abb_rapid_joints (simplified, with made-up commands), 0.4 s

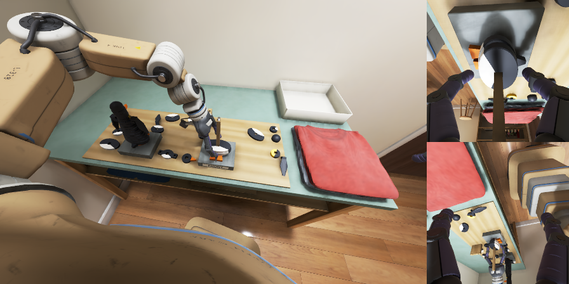R joints 146 60 -113 118 -84 40 -19, 322 -319 1040, 5 26 -96, -98 18 0, 126, tips 0 -74 146, 0 74 147. L joints 104 33 -106 107 -55 8 -3, 405 123 867, 7 -38 -92, 98 18 -1, 72, tips 0 44 146, 0 -44 147. Torso joints 434. Base. Head 20 52. Camera 98 25 1296, 58 21 -79, 34 -94 0
T_ROB_R: MoveAbsJ [146.1,59.5,-113.2,118.5,-83.8,39.8,-19.4], v10, fine, tool0;
T_ROB_R: g_MoveTo 126.1;
T_ROB_R: Set_thumb [0.0,-74.4,146.1];
T_ROB_R: Set_index [0.0,73.6,146.7];
T_ROB_L: MoveAbsJ [103.6,32.6,-106.3,106.9,-54.5,8.1,-2.8], v10, fine, tool0;
T_ROB_L: g_MoveTo 71.7;
T_ROB_L: Set_thumb [0.0,44.5,146.0];
T_ROB_L: Set_index [0.0,-43.9,146.6];
Set_torso [433.9];
Set_base [0.0,0.0,0.0];
Set_head [20.1,52.0];

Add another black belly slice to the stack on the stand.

T_ROB_R: MoveAbsJ [146.1,59.6,-113.1,118.6,-83.9,39.8,-19.4], v10, fine, tool0;
T_ROB_L: MoveAbsJ [108.0,35.9,-104.4,110.0,-57.9,11.9,-1.6], v100, fine, tool0;
T_ROB_L: g_MoveTo 71.4;
T_ROB_L: Set_thumb [0.0,44.7,146.0];
Set_head [19.9,52.0];
